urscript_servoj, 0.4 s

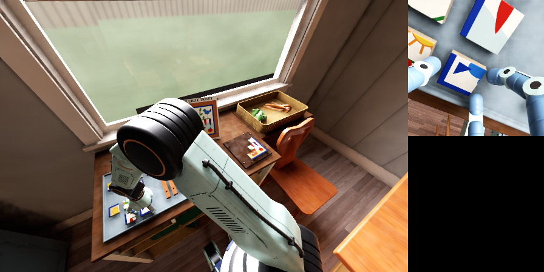R joints -38 36 107 -11 31 138, 350 304 28, -1 0 -100, -2 -100 0, 49, tips 0 -53 146, 20 11 146, -20 11 147. Torso joints 248. Base. Camera 45 172 717, 61 -33 -72, -48 -88 0
servoj([-0.6705, 0.6261, 1.8630, -0.1866, 0.5409, 2.4118])
rq_move(166)
set_thumb([0.000, -0.053, 0.146])
set_index([0.020, 0.011, 0.146])
set_middle([-0.020, 0.011, 0.147])
set_torso([0.248])
set_base([0.000, 0.000, 0.0000])

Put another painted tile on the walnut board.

servoj([-0.6687, 0.6402, 1.8629, -0.1912, 0.5254, 2.4161])
rq_move(167)
set_middle([-0.020, 0.011, 0.146])
